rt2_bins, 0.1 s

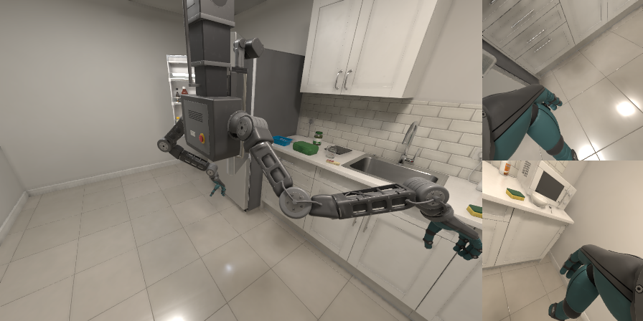R 321 -858 1023, 5 -9 -99, 58 -81 10, 58, tips 15 11 124, 21 83 126, 4 84 125, -12 84 122. L 145 221 689, -35 0 -94, -94 0 35, 96, tips 15 12 123, 21 -106 124, 4 -106 125, -13 -107 122. Base. Camera -433 -770 1472, 58 71 -40, 79 -62 3

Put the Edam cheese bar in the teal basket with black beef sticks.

0 128 128 128 128 128 128 102 128 128 128 128 128 128 128 128 128 128 128 128 128 128 128 128 128 128 0 128 128 128 128 128 128 128 128 128 128 128 128 128 127 131
